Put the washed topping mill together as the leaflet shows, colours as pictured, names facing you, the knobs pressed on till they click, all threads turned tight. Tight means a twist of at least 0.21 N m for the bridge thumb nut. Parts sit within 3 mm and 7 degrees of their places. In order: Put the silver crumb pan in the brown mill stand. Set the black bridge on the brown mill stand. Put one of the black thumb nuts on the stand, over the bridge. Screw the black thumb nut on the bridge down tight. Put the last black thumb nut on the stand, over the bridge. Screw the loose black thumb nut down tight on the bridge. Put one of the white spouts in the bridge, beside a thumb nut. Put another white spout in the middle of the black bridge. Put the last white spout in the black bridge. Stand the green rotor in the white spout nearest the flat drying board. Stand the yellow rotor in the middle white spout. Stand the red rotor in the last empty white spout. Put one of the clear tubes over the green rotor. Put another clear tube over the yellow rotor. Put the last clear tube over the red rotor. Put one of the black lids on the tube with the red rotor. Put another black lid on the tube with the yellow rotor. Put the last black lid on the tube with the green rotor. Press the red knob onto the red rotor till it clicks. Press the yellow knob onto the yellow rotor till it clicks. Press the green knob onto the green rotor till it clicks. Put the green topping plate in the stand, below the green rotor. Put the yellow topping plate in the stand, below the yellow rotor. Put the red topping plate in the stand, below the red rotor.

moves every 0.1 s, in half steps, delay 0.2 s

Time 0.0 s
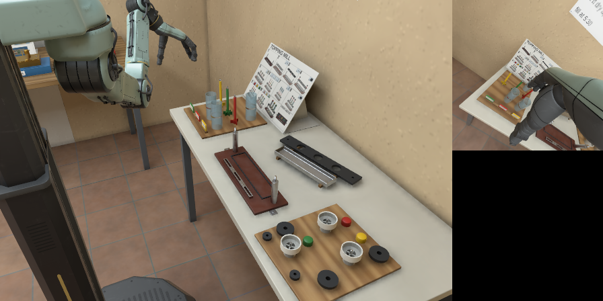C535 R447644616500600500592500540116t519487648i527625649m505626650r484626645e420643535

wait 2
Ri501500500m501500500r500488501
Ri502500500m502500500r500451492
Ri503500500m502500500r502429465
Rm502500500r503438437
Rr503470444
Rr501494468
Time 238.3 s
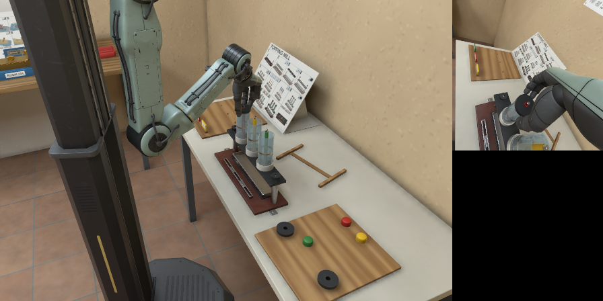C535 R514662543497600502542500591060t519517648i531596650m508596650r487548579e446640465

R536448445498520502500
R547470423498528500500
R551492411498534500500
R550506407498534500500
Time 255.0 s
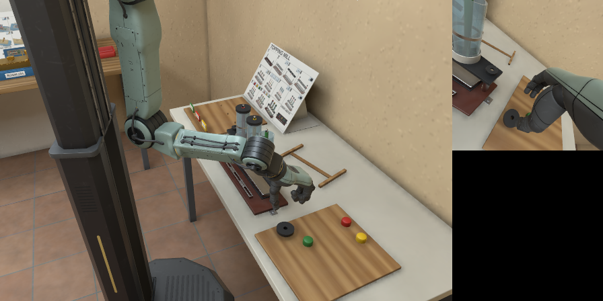C535 R544696453499600501591500541064t519515649i530598650m508598650r487549580e442640474

R497556495
R498540500
R498520500
R498506500
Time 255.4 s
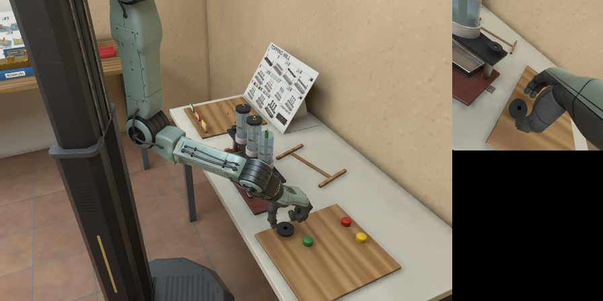C535 R543710450499600501592500539064t519515649i530598650m508598650r487549580e443640474

hold
hold
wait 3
R502516502
R502532502t500502500i500498500m500498500
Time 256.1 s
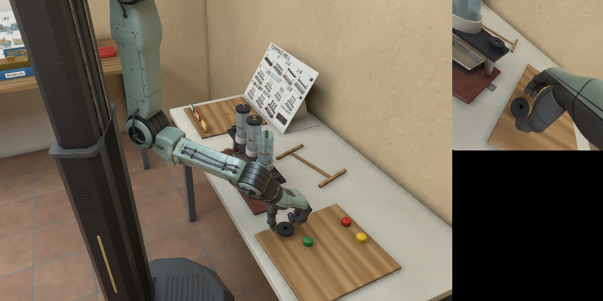C535 R543712450500600500592500538064t519515649i530598650m508598650r487549580e443640474

R500534502t500506500i500495500m500495500
R500526502
R500514500i500495500m500495500
Rt500504500i500495500m500495500
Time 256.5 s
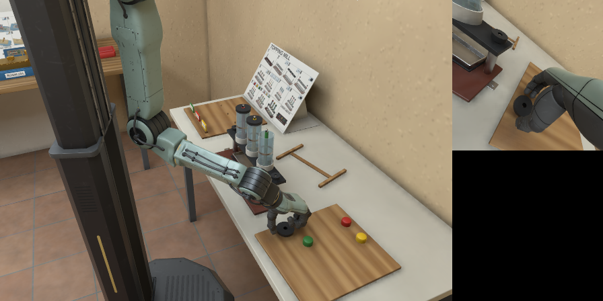C535 R543717450499600500592500538061t519516649i530596650m508596650r487549580e444640474

R500498500i500495500m500495500
Rt500499500i500494500m500495500
Rt500504499i500498499m500499499
Rt501512498i500496499m500497498r500500497
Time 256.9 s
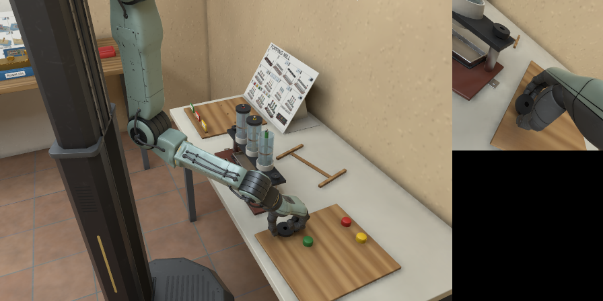C535 R543719450500600500592500538051t519520649i531590650m508590650r487549580e444640474

R500496500t502520497i499495499m500495498r500500496
R500480500i499492499m500493498
R500460502t501518497i499490498m500491498r500500497
R499438506r500500497
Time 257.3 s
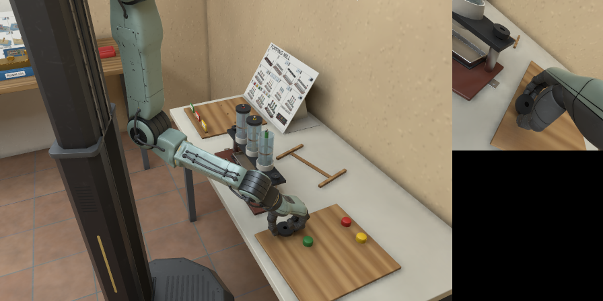C535 R543719450500600500592500539049t520522648i531590650m508590649r487549577e444640474

R496424513500496500500r500500497
R494414523500492500500r500500497
R492410533500488500500r500501497
R491410543500486500500
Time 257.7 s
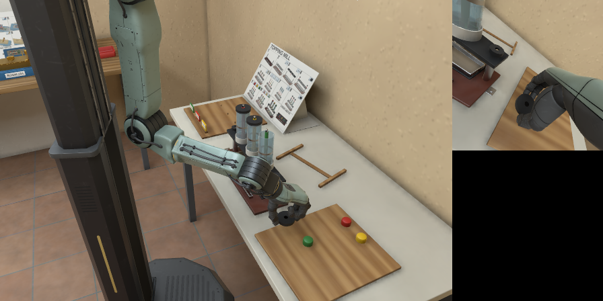C535 R543706452500600500592500539048t520522648i531589650m508589649r487549574e441639475

R489412551502484502500i499491499r500501497
R486416557502480502500
R486420559502478500500
R485422562502478500500r500501498
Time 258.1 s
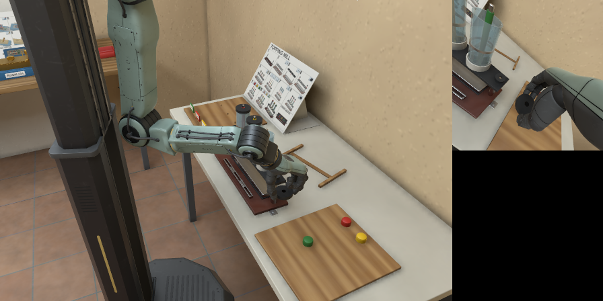C535 R541686461500600499588500548048t520522648i531589650m509589649r487550570e438639475

R485424566502478502500
R484426568502478502500
R484426570502476500500
R484426570502476500500
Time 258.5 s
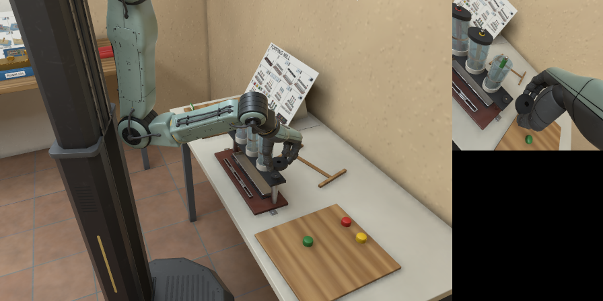C535 R537669474500600499579500562048t520522648i531589650m509589649r487551568e438639473

R484428570502476502500
R484434572504476503500
R486446573504476503500
R488484557502480500500
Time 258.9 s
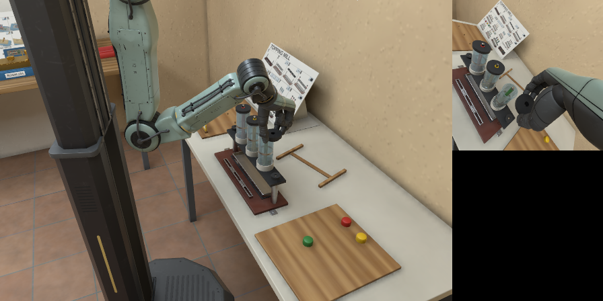C535 R534653489501600499567501574048t520522648i531589650m509589649r487551567e444640470

R492524537502486500500
R495538519
R499532506
R500518500
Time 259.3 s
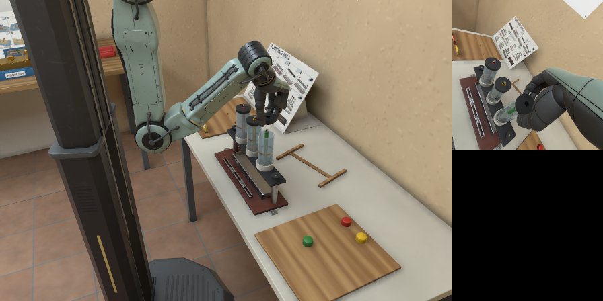C535 R531649502500600499556501583048t520522648i531589650m509589649r487551567e448640469

hold
hold
hold
hold
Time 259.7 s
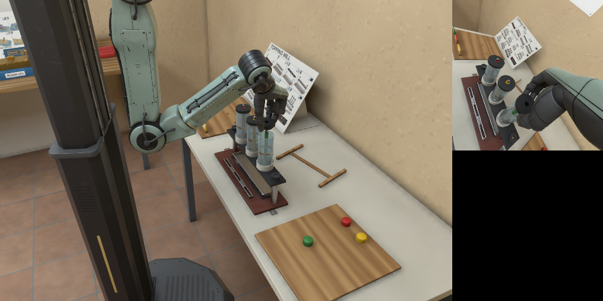C535 R531653502500600500555500583048t520522648i531589650m509589649r487551567e445640469

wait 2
R502502498498500502500
R503504496495500503500
R503506496495500505500
R500508498
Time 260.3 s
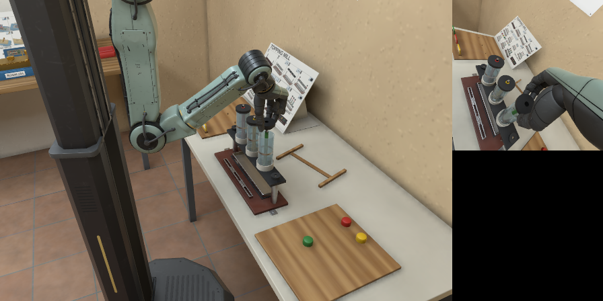C535 R531653502500600499555501583048t520522648i531589650m509589649r487551567e445640469

R500508500
R500508500
R500508500
R500510500
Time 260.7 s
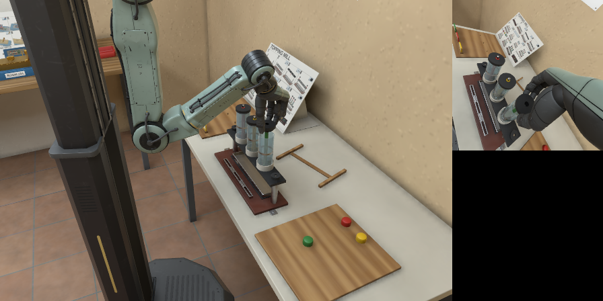C535 R531655502497600497555504583048t520522648i531589650m509589649r487551567e446640469

R500508500
R500506500
R500504500
R500504500
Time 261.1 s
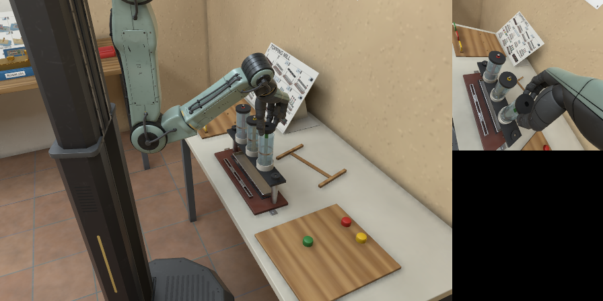C535 R531657502497600497555504583048t520522648i531589650m509589649r487551567e445640469

R500504500
R500506500
R500508500500500502500
R500508500501500508500
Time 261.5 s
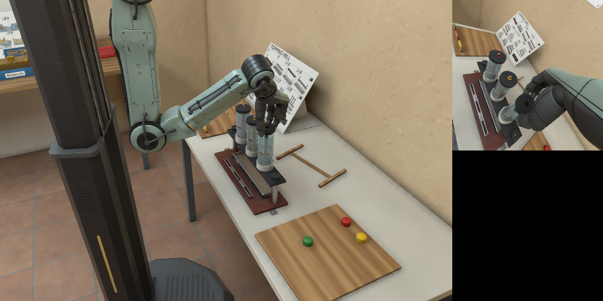C535 R531658502497600497555504583048t520522648i531589650m509589649r487551567e445640469

R502508500500500510500
R502508498
R500506500
R502502502
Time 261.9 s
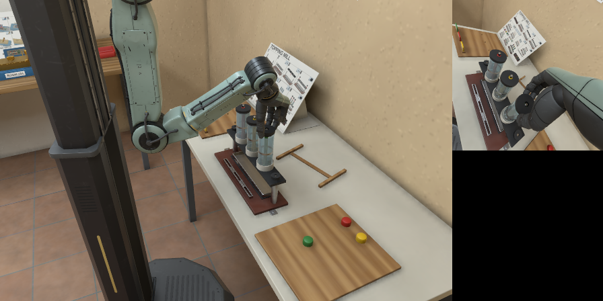C535 R531660502493600497555506583048t520522648i531589650m509589649r487551567e447640469

R502502500502500498500
R500504500503500494500
R498504500503500492500
R494506497503500492500
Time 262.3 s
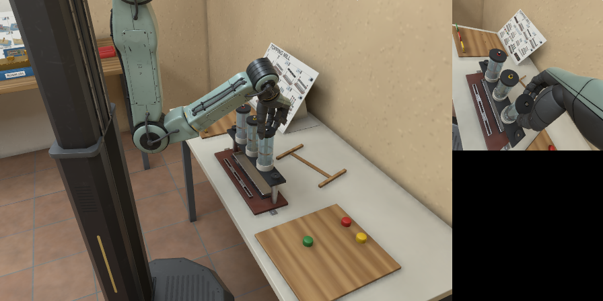C535 R532661502493600498555506583048t520522648i531589650m509589649r487551567e447640469

R496506497
R498506500500500498500
R500504500
hold
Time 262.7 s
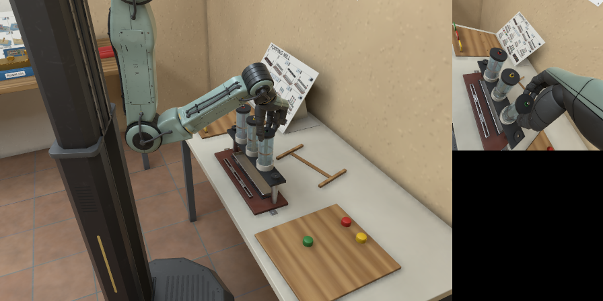C535 R531662501497600500555501583048t520522648i531589650m509589649r487551567e442640469

hold
Rt502513498i499492499m499494499r500501500
Rt501505500i500497500m500498500r500501500
Rt500499500i500501500m500501500r500499500
R500502500r500499500
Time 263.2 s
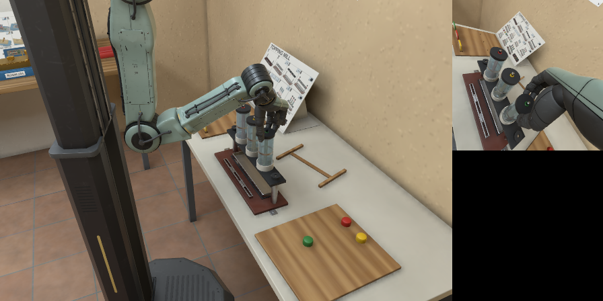C535 R531662502498600500555501583048t520522648i531589650m509589649r487551567e442640469

Ri500501500m500501500
Rt500499500i500501500m500501500
R500500500t500497500i500503500m500503500
Rt500496500i500504500m500504500
Rt500497500m500503500r500500501
Rt500499500r500499506
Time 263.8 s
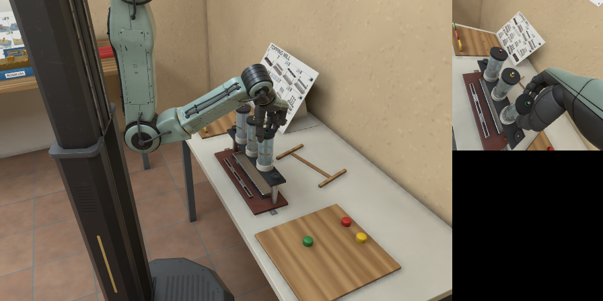C535 R531663501498600500555501583054t520519649i531592650m508592650r487551567e441640469

hold
Rr500499507
Rr500499507
hold
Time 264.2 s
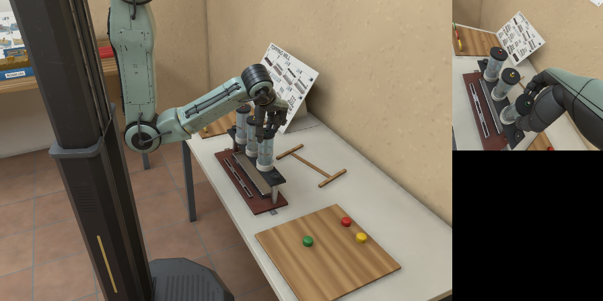C535 R531663501498600500555501583059t520517649i531595650m508595650r487550572e441640469

hold
R500480500t500498500i500503500m500503500r500500502
R507462495500502500500t500502500i500498500m500499500
R530474479500512500500t500506500i500494500m500495500
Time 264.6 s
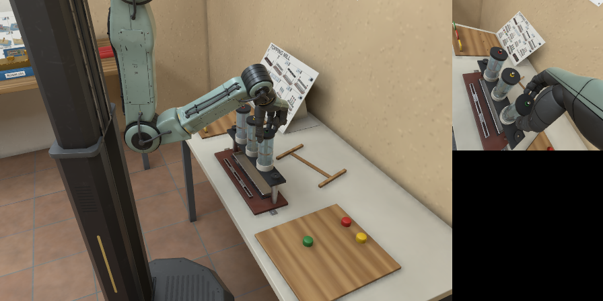C535 R531663502498600500555501583059t520517649i531595650m508595650r487549579e441640469

R553498462500522498500t500510500i500489500m500490500
R569522453500528498500t500505500i500494500m500495500
R574538448500530498500t500504500i500495500m500495500
R574546448501532496500t500503500m500497500
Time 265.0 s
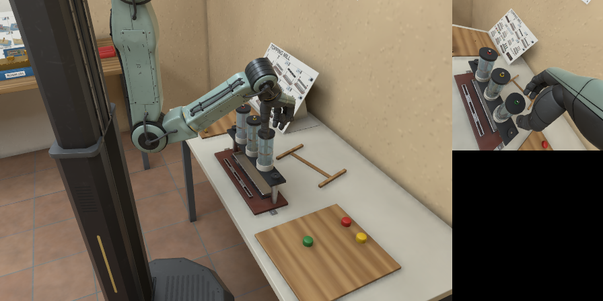C535 R537658497498600500562501578050t520521649i531590650m508591650r487549580e447640469

R574548448499532496500
R574550448499532496500t500501500i500498500m500499500
R574550448499532496500t500506499i499496499m500497499r500500498
R576548446499532496500t499500500i500499500m499500500r500499500
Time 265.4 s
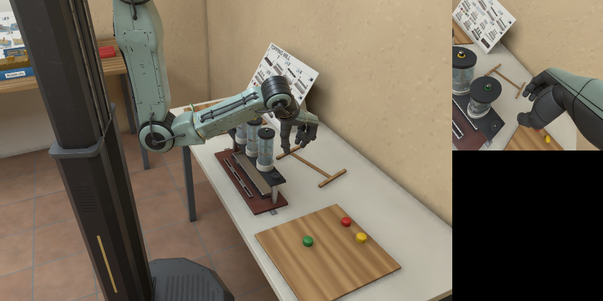C535 R553667486499600502579500562041t520526649i531585650m508585650r487549580e453640469

R574548448499532496500t500501500i500501500m500500501r500499500
R574550448499532496500r500500501
R571554449499532494500
R569558451499530494500
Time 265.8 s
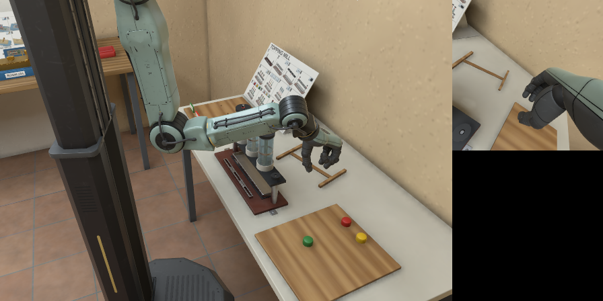C535 R570678474501600502591498541037t519528648i531583650m508585650r487548580e461640468

R565564454499528496500m500500499
R557572461499524496500
R546578467499520496500
R530576479498514498500
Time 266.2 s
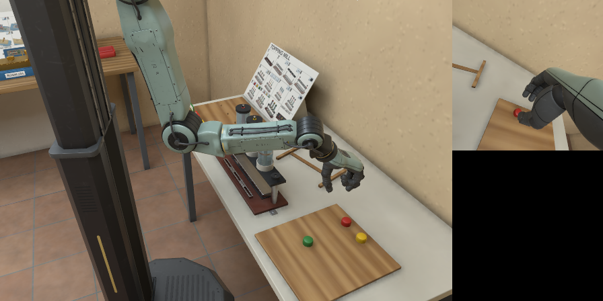C535 R584689464503600502597497522038t520528648i531585650m508585650r487548580e470638466

R516566490498508498500
R505552497
R500538500
R498520502
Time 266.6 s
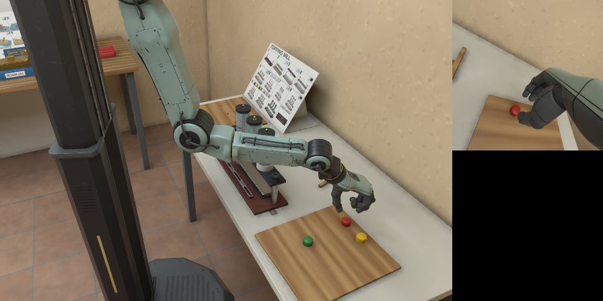C535 R592705458504600501599496510038t520528648i531585650m508585649r487548580e477637465

hold
hold
hold
hold
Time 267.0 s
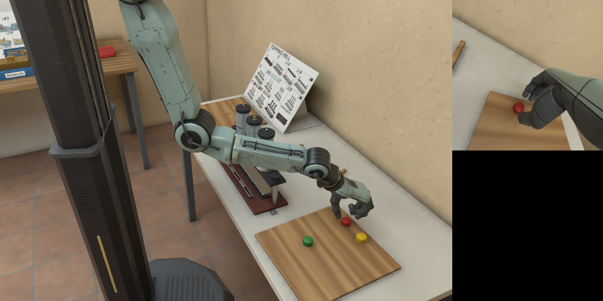C535 R593711458505600501599495509038t520528648i531585650m508585649r487548580e478637465

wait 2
R502518502
R504536503t500501500i500497500m500499500
R504538503t500504500i500494500m500496500
R502528502
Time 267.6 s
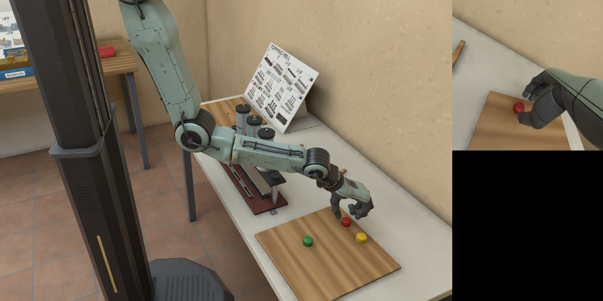C535 R593713458505600501599495509038t520528648i531585650m508585649r487548580e478637465

R498516500t500504500i500494500m500496500
Rt500504500i500494500m500496500
Ri500494500m500496500
R500502500t499498500i500499499m500496500
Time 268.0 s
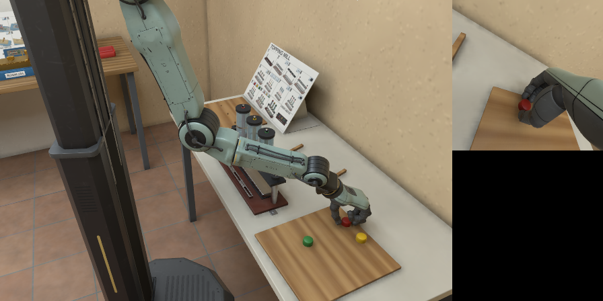C535 R593719459505600501599495509030t520531648i531579650m508581649r487548580e481636464

Rm500496500
Ri499500499m500496500
Rt500503500i499497500m500500499
Rt500509498i499495499m500499499r500500498
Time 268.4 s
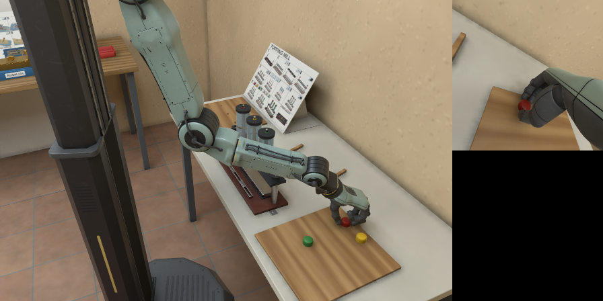C535 R593719458505600501599495509026t520532649i531577650m508577650r487548580e480636464

Rt501514497i499493498m500497498r500500496
Rt501514497m500495498
Rt501512497r500500496
Rr500500497
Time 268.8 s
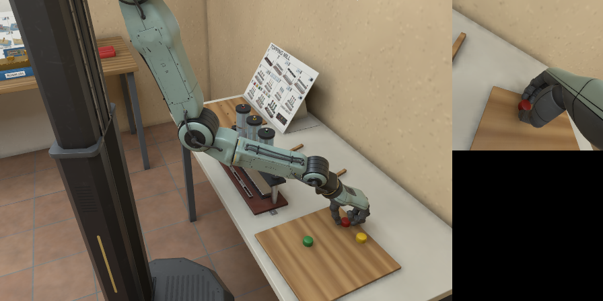C535 R593719458505600501599495509025t520532648i531576650m508577649r487548579e480636465

Rr500500497
Ri499493499r500500497
hold
R500498500r500501497
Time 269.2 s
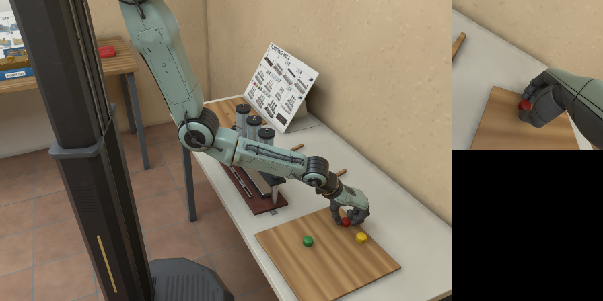C535 R593719458505600501599495509024t520533648i531576650m508576649r487548574e480636464

R500480500
R500458502i499493498r500501497
R496436510
R490420521r500501498
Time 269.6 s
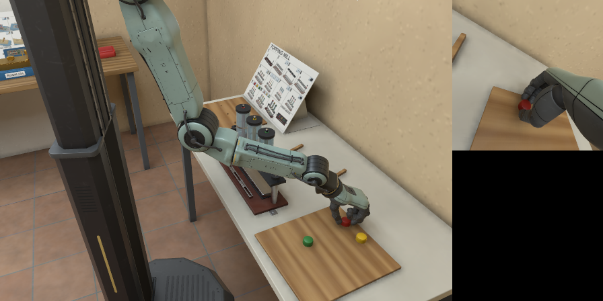C535 R593718458505600501599495509024t520534648i531576650m508576649r487549570e480636465

R482414535500498500500
R475416551
R465424563500496502500t502511498r499502499
R460430568
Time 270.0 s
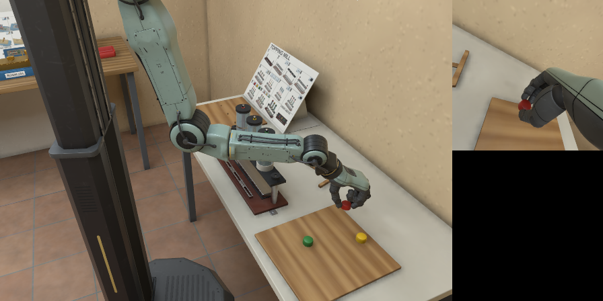C535 R591701463506600500599494509024t520534648i531575650m508576649r487550568e473638467

R454438571502496500500
R449444575
R445448576502496502500
R442452577
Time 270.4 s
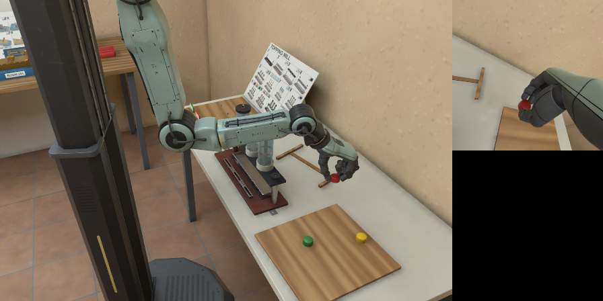C535 R582685477506600500599494512024t520533648i531575650m509576649r486552567e464639469

R440454577500496502500
R439456575500494502500
R437456575
R435456574502496502500
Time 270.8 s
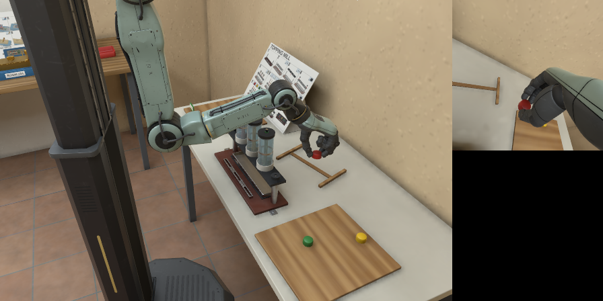C535 R570675494506600500599494514024t520533649i531575650m509576649r486552567e455640470

R433456572502496502500
R433456570502496502500
R431456570502496502500i499492497m499496499
R430456569502494502500
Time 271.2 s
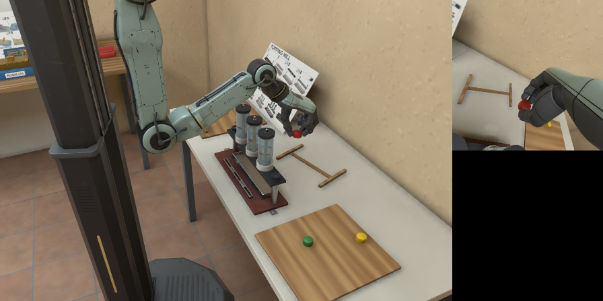C535 R555665509506600500598494517024t520533649i531575650m509576649r486552567e449640468

R428454567
R426454565502496502500
R427456563502496502500
R425458562500496502500
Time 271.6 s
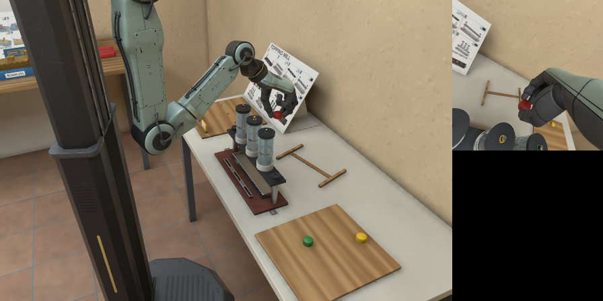C535 R540655524506600501598494519023t520533649i531575650m508576649r486552567e449640467

R419466559500494502500
R420478555
R438510540
R461538524501498504500
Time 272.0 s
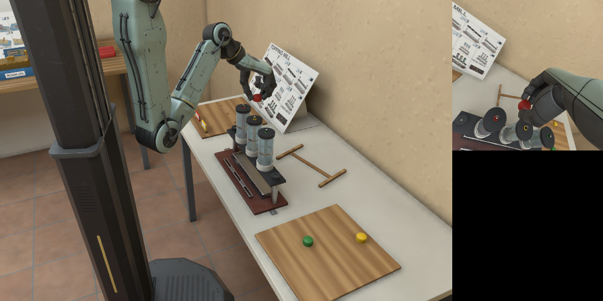C535 R526646536506600501597494521023t520533649i531575650m508576649r486552567e451640468

R484544511
R495536503
R500520500
hold
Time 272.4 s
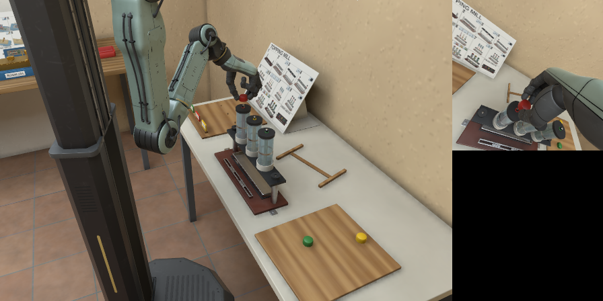C535 R514651543505600501597495523023t520533649i531575650m508576649r486552567e450640465

hold
hold
R500500500
hold
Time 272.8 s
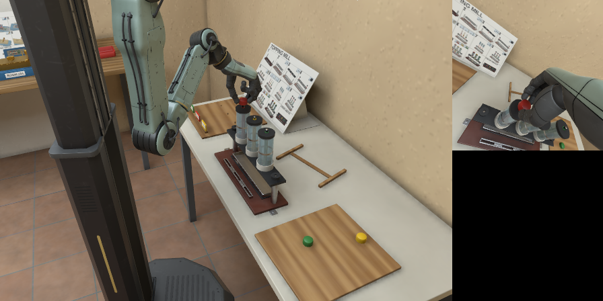C535 R514654543504600501597495523023t520533649i531575650m508576649r486552567e449640464

hold
R500502500
R500504500
R502506500
R502508500t500512497m500497499
R500510500
R498510500
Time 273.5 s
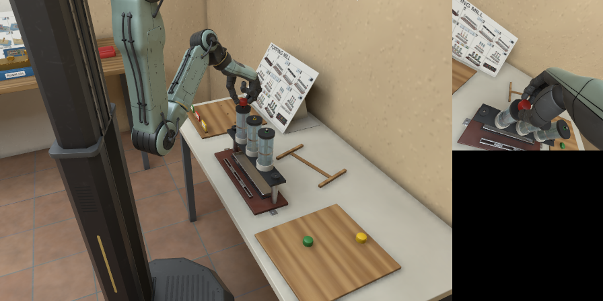C535 R514654543505600501597495523023t520533649i531575650m508576649r486552567e449640464

R500508500
R500508500
R500508500
R500510500
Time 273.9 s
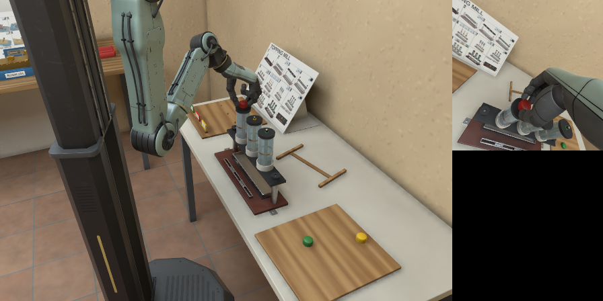C535 R514656543504600501597495523023t519533648i531575650m508576649r486552567e449640463

R500508500
R500500500
hold
Rt503512497i498492498
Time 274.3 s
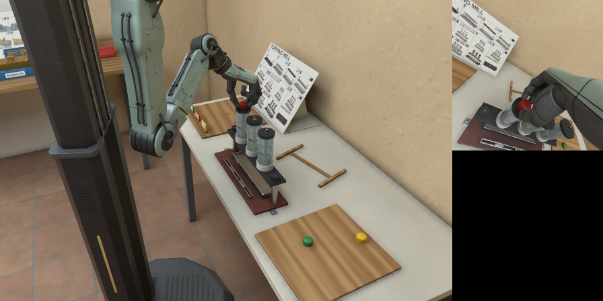C535 R514658543505600502597495523023t519533648i531575650m508576649r486552567e448640462

hold
hold
hold
Rt501513497i499491497
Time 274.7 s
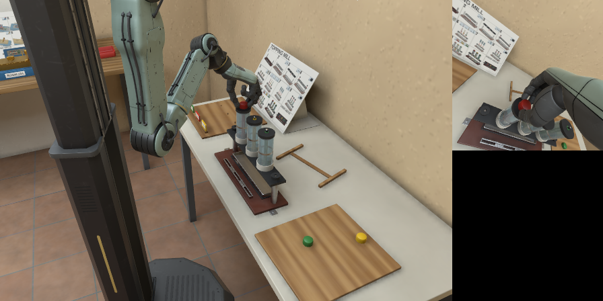C535 R514657543505600501597495523023t520533648i531575650m508576649r486552567e449640462

Rt502523493i498486495m500492497r501499501
Rt503531489i497482493m500488495
R500504500
R500506500t504532489i497481493m499487495
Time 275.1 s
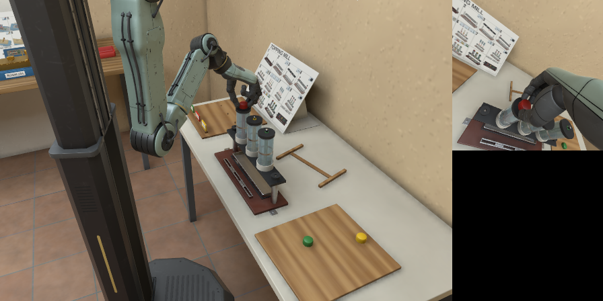C535 R514657543505600501597495523023t520534648i531575650m508576649r486552567e449640462

R500508498
R500512500
R500514500
R500516498
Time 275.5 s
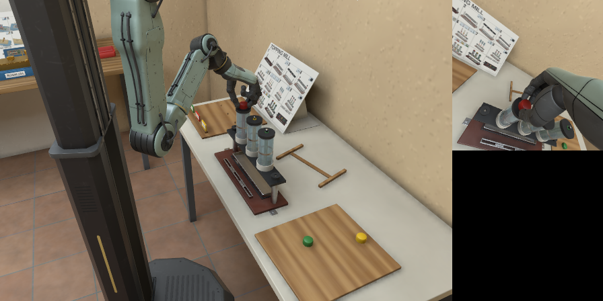C535 R514658543505600502597495523022t519534648i531574650m507575649r487551568e448640462

R500518498
hold
R500518500498500500500i498483495m500486495
hold
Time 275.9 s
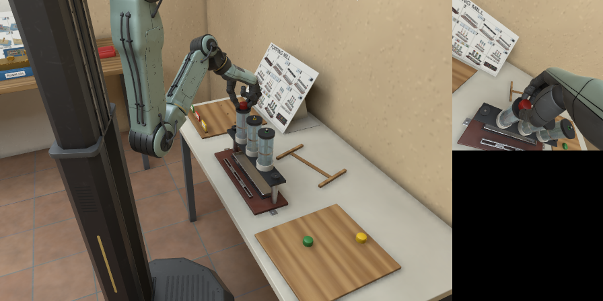C535 R514658544505600502597495524021t519535648i531575650m507575649r487551568e448640462

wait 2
R500508498t502519495i498490497m500491497
R500498498t500503499i499498499m500498499
R502498500t500499500i500501500m500501500
hold
